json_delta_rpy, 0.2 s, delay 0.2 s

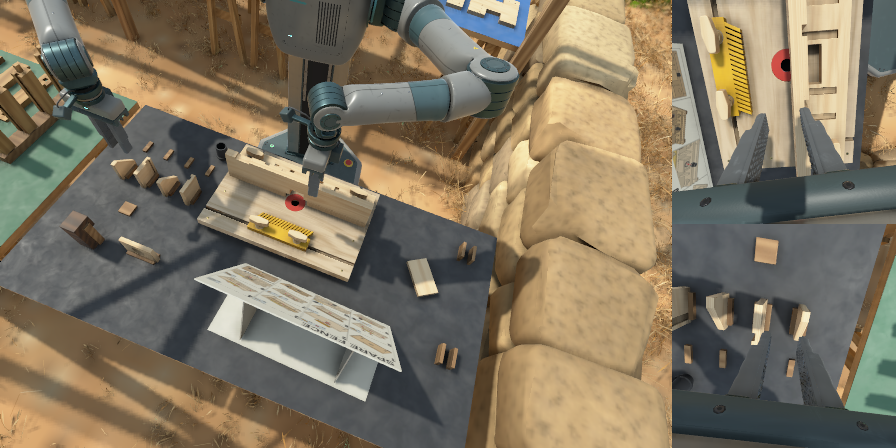R 569 -420 935, -1 1 -100, -17 -99 -1, 32. L 593 112 991, 0 -1 -100, -100 10 0, 40. Base. Camera 1116 159 1748, -49 3 -87, -18 98 13

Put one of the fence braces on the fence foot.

{"left": {"position": {"x": 24.2, "y": 48.9, "z": -8.1}, "rotation": {"roll": 0.3, "pitch": 0.1, "yaw": 4.0}}}
